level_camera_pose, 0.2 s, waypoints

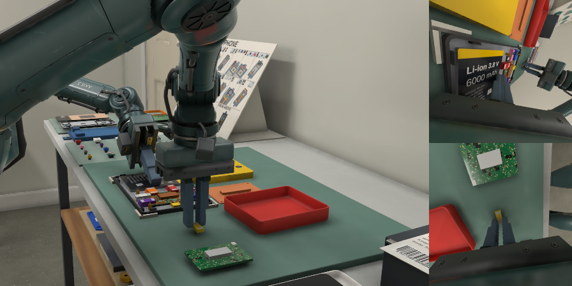R -27 307 723, 0 100 0, -91 0 -42, 10. L -110 305 910, 37 54 -76, 21 -84 -50, 0. Base. Camera 341, 0 25 97, 100 -2 0
R493577431500600500409500458010 L472576478537554424521416450000 B500500500

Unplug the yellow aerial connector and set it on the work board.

R494579431500600500409500458000 L471582477534558426524418448000
